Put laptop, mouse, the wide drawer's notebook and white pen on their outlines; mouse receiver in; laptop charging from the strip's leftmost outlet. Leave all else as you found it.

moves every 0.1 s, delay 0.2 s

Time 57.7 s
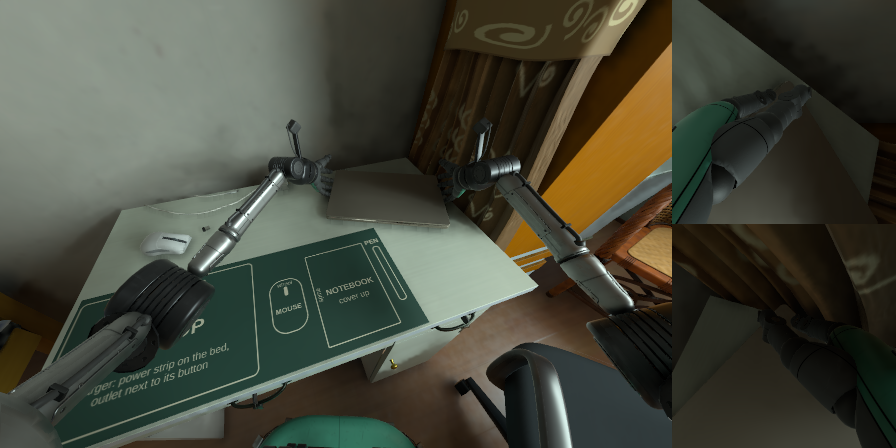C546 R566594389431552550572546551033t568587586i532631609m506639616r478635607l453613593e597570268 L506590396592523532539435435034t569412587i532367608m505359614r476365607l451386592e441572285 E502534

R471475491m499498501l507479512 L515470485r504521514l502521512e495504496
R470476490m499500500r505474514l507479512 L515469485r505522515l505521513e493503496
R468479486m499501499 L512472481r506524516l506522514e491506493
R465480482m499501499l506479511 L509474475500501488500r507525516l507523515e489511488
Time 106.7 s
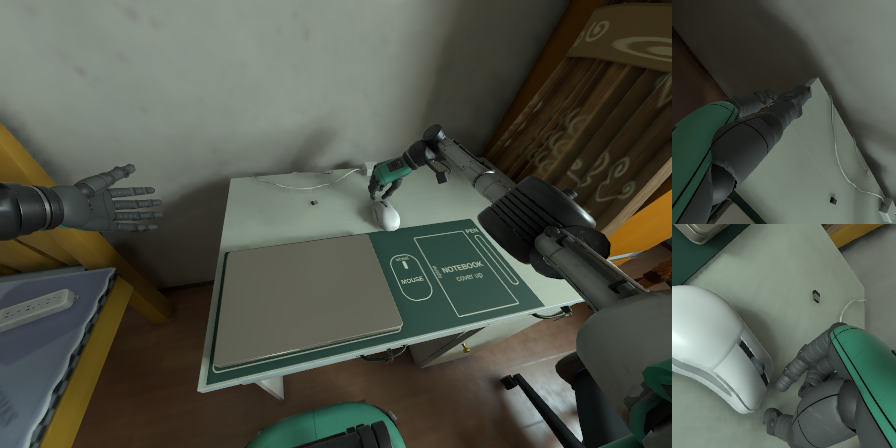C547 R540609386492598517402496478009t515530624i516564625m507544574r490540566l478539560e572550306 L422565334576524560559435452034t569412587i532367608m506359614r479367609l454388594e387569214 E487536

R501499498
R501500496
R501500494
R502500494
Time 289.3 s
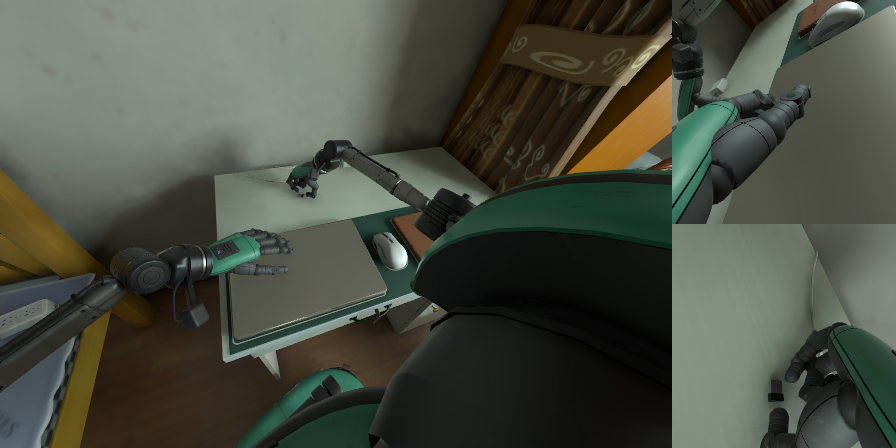C548 R485624394500600499419500558014t517526607i517567608m506544573r490541563l479539558e563573320 L470612316520596519431528433024t569412587i531377614m506369621r480377615l456396600e403568217 E460542

R499500500500553500500r500500502
R500500500500547500500l500500501
R500500500500537499500r500499501
R500500500500522499500r500499501
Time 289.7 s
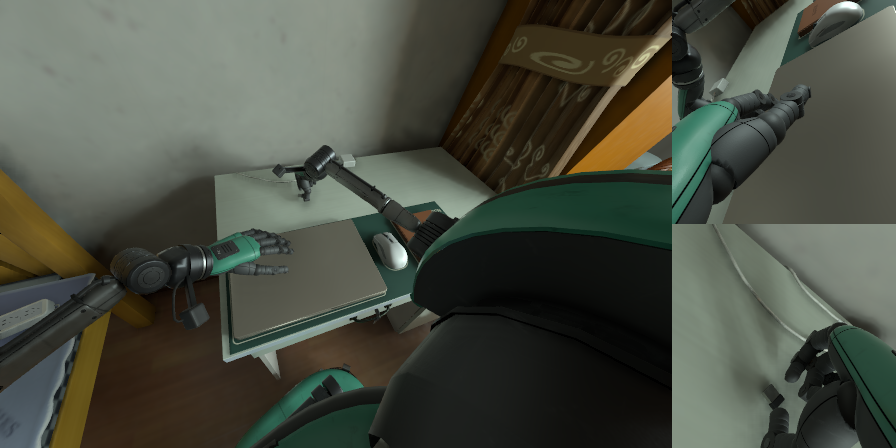C548 R485624394498600500477500597014t517526607i517567608m506543574r490541565l479539560e557580315 L470612316520596519431528433024t569412587i531377614m506369621r480377615l456396600e404568217 E460542

hold
hold
hold
hold
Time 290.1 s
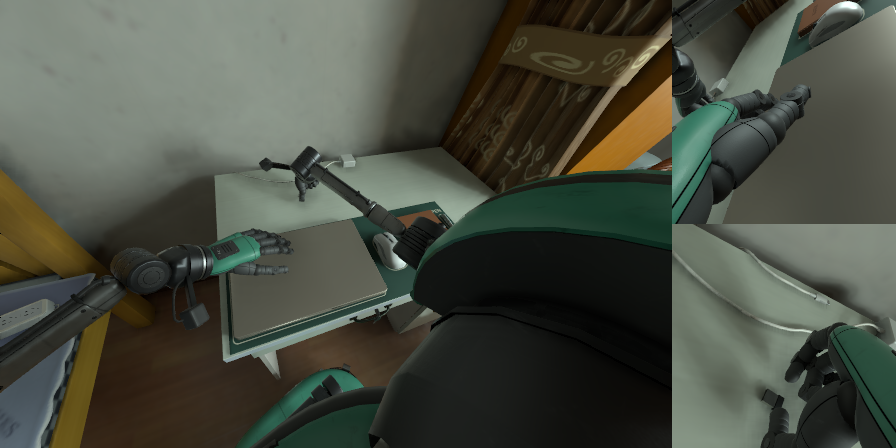C548 R485624394498600500496500600014t517526607i517567608m506543574r490540566l479539560e553581315 L470612316520596519431528433024t569412587i531377614m506369621r480377615l456396600e403568217 E460542

hold
R502502497500503499500
R504503496500506498500
R503503497
hold
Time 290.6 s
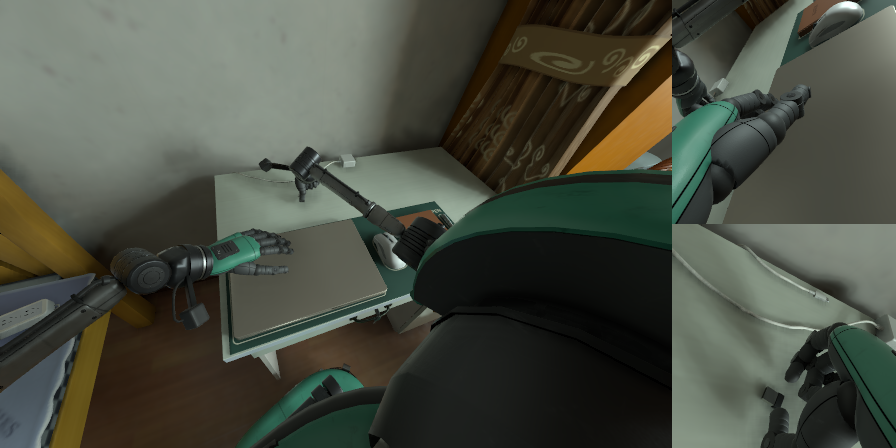C548 R486625393500600500500500600014t517526607i517567608m506543574r490540566l479539560e553582314 L470612316520596519431528433024t569412587i531377614m506369621r480377615l456396600e404568217 E460542

hold
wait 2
R500501499
R500503499
R500505500
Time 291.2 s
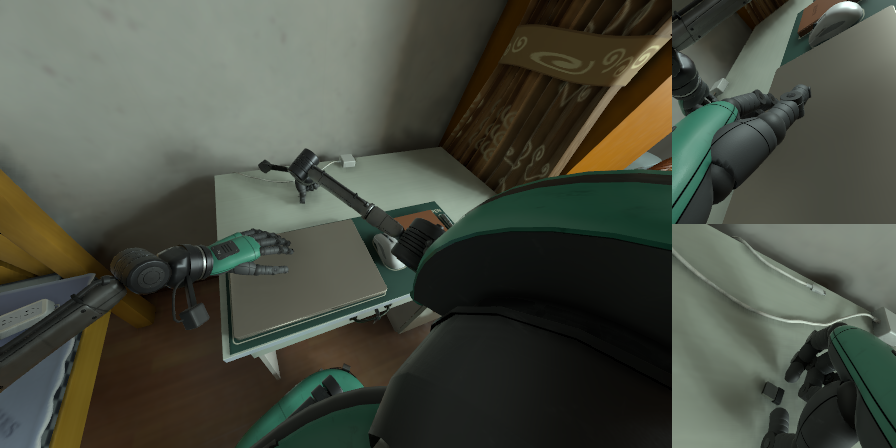C548 R486625393500600500501500600014t517526607i517567608m506543574r490540566l479539560e552582314 L470612316520596519431528433024t569412587i531377614m506369621r480377615l456396600e404568217 E460542

R500505500
R500505500
R500500500
hold
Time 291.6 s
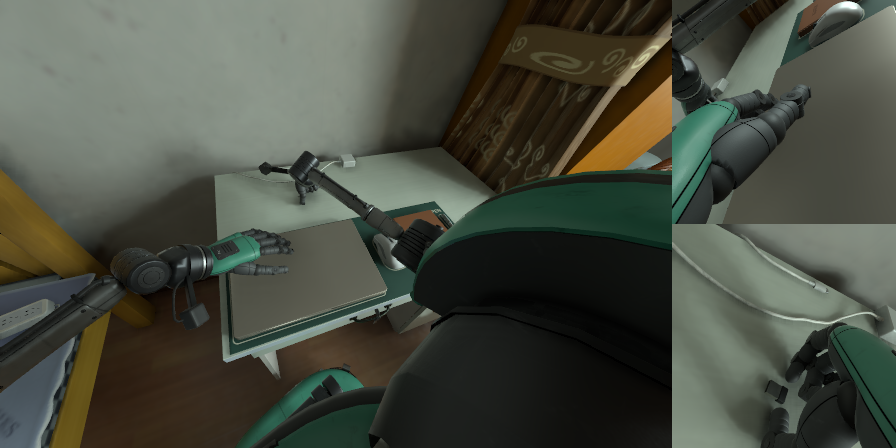C548 R486627393500600501501499600014t517526606i517567607m506543574r490540566l479539560e552582314 L470612316520596519431528433024t569412587i531377614m506369621r480377615l456396600e403568218 E460542

hold
Ri500501500
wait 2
Rt500501500
R500500499t500505500i500496501
R500501499
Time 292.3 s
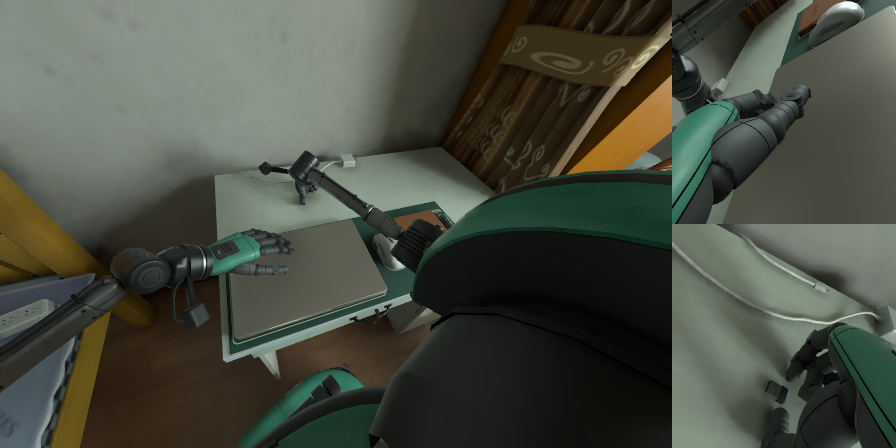C548 R486627393500600500501500600014t517527607i517568607m506544574r490540566l479539560e552582314 L470612316520596519431528433024t569412587i531377614m506369621r480377615l456396600e404568218 E460542

Ri501495500
Ri501495500
Ri501495500
R500502500t500501500i500495500
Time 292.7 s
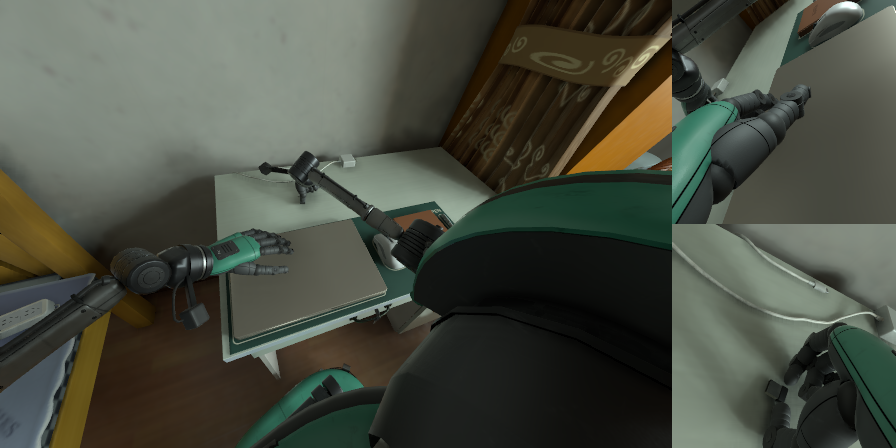C548 R486627393500600500501500600007t517531607i518563607m506543574r490540566l479539560e552582314 L470612316520596519431528433024t569412587i531377614m506369621r480377615l456396600e404568218 E460542

Rt500503500i500495500
hold
R500502499499500500500t501500499i500499500
Rt501502498i500498498m500500498r500500498l500501498
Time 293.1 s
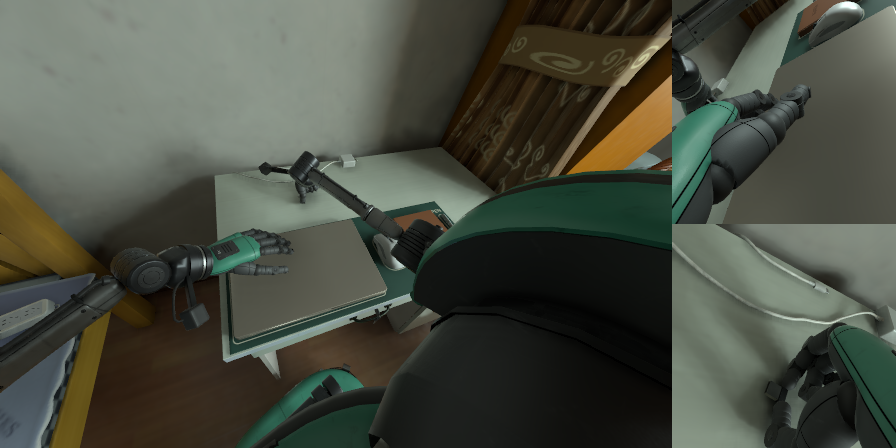C548 R486627393500600501501499600003t517533607i518558608m506543574r490540566l479539560e552582314 L470612316520596519431528433024t569412587i531377614m506369621r480377615l456396600e404568218 E460542

Rm500500497r500500497l501500497
Rt500504499i500497499m500500497l501500497
Rm500500497r500500497l501501497
Rm500500497r500500497l501500497
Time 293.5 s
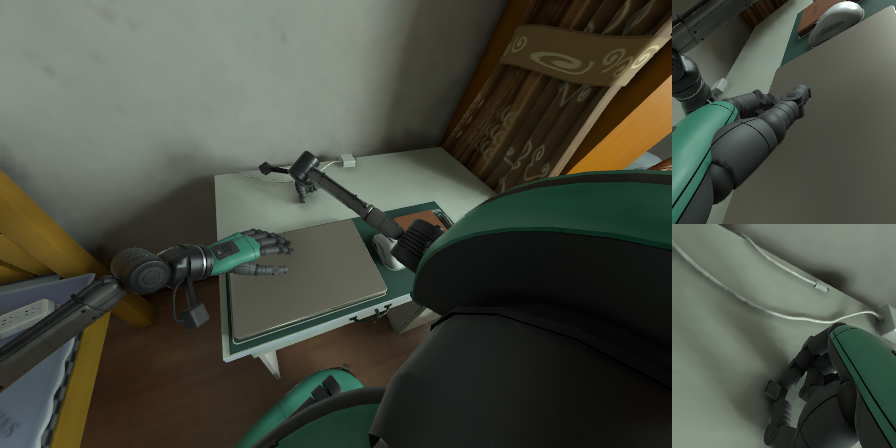C548 R486627393500600500501500600003t518533606i518559607m506544571r490540563l479539557e552582314 L470612316520596519431528433024t569412587i531377614m506369621r480377615l456396600e404568218 E460542

Rm500500497l500500498
Rt500505498i501494498m500500497r500500497l500500498
Rt500506497i501493497m500500497l500501498
R500501500t501506497m500500497r500501498l500501498
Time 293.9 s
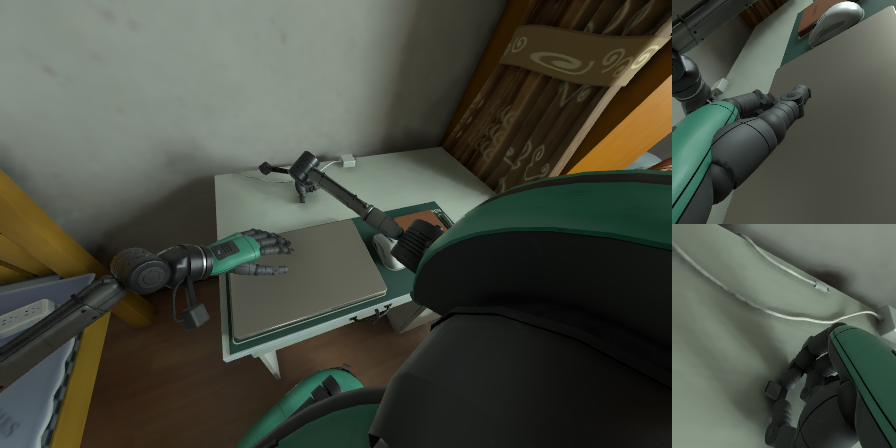C548 R486627393500600500501500600003t517533606i518558607m506544568r490540560l479539554e552582314 L470612316520596519431528433024t569412587i531377614m506369621r480377615l456396600e404568218 E460542

R500499500m500500497r500501498l500501498
R500496500m500501498
R500493500m500501498r500501499l500501499
R500490500
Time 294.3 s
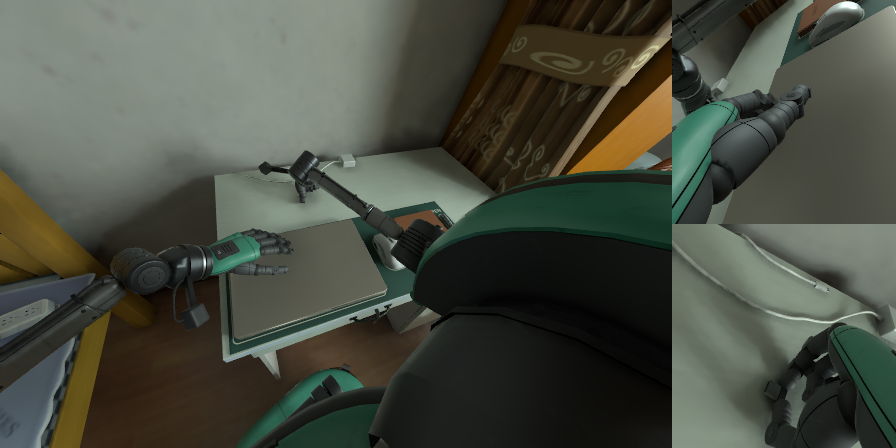C548 R486626393500600499501501600003t518534606i518558608m506544564r490541557l478541552e552582314 L470612316520596519431528433024t569412587i531377614m506369621r480377615l456396600e404568217 E460542

R500489500
R500491500i501493497r499501499
hold
hold
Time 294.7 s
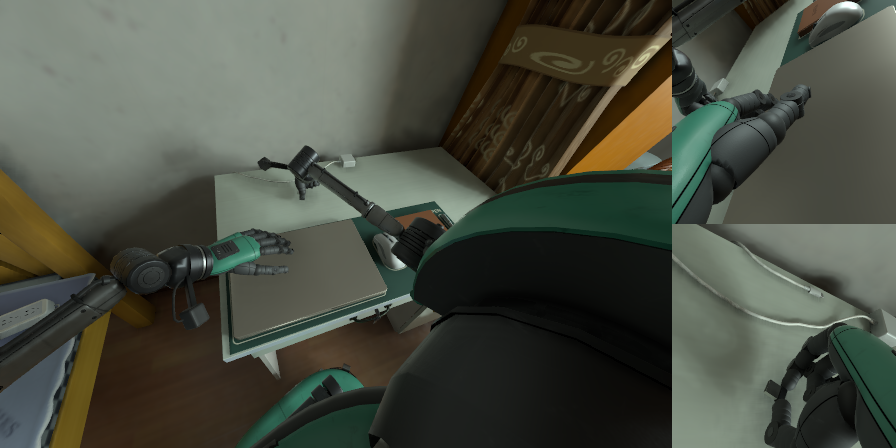C548 R486622393500600500501500600003t518534606i518558608m506545563r490542557l478541551e552581315 L470612316520596519431528433024t569412587i531377614m506369621r480377615l456396600e404568218 E460542

R502498499
R510487495 L500502499
R520476491500499500500 L500504499
R532477486500497502500 L499505499
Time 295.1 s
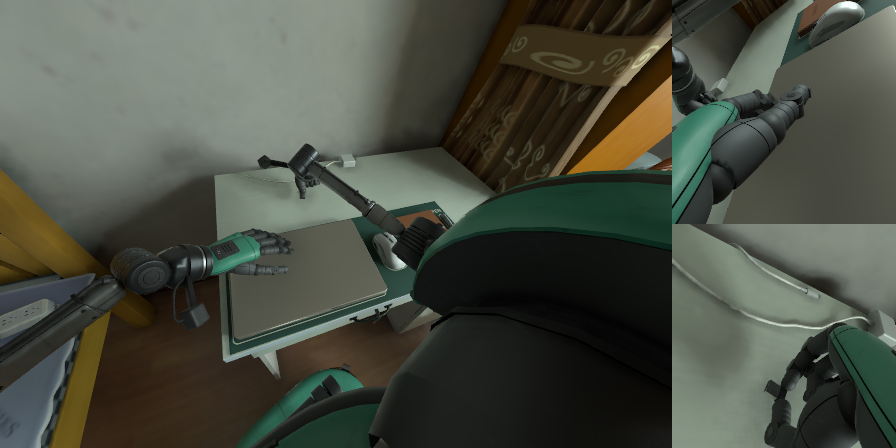C548 R489619392500600500501500600003t518534606i518558608m506545563r490542556l478541551e554581314 L470612316520596519431528433024t569412587i531377614m506369621r480377615l456396600e404568217 E460542

R540485482499496504500 L499505499
R545493479498494506500 L500505498
R546496478498493506500 L500505498
R547498477499492506500 L499505499500499500500
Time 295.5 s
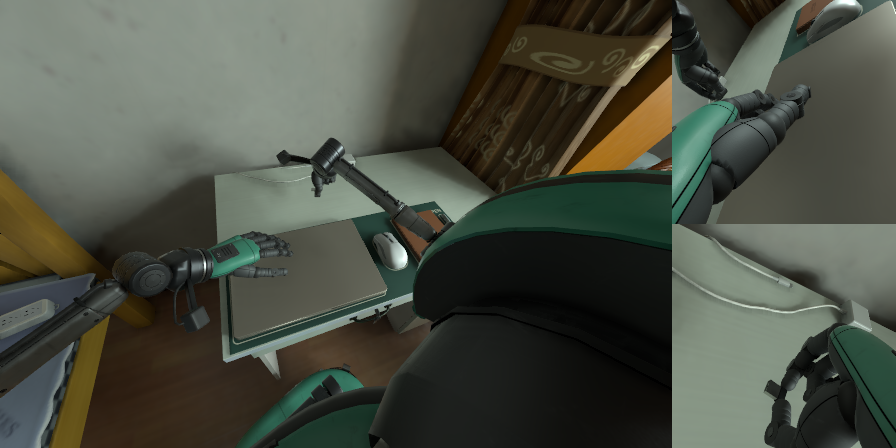C548 R502613385495600499496501600003t518534606i518558608m506545563r490542556l478541551e573580309 L469614315520596519431528433024t569412587i531377614m506369621r480377615l456396600e404569217 E460542

R547499477499492506500t500506497i502492495r500501499 L499505499
R546499477498493506500 L499506498
R546499478498493507500 L499506499
R547500478498493507500 L499505499
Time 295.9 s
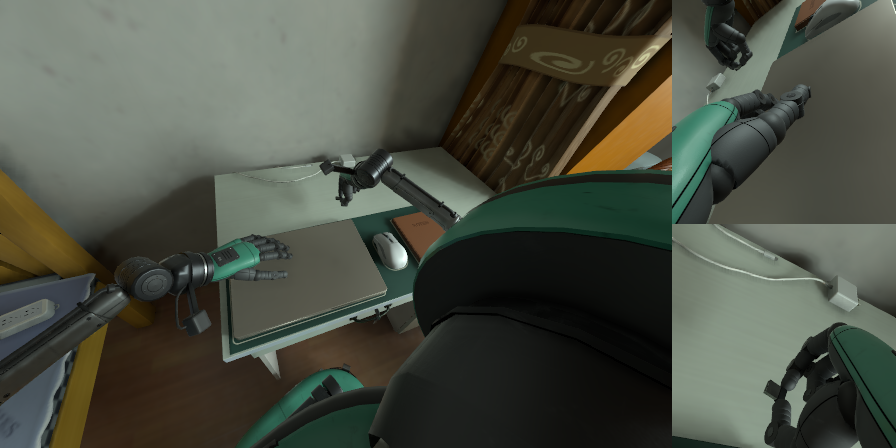C548 R523613375485599496484501599003t518534606i519558608m506545563r490543556l478542551e594574295 L469617315520596520432528433024t569412587i531377614m506369621r480377615l456396600e404570216 E460542

R548500478499493506500 L499505499
R548499478499493506500 L499505499
R548499478499493506500 L499505499
R547500478499492506500 L500505499
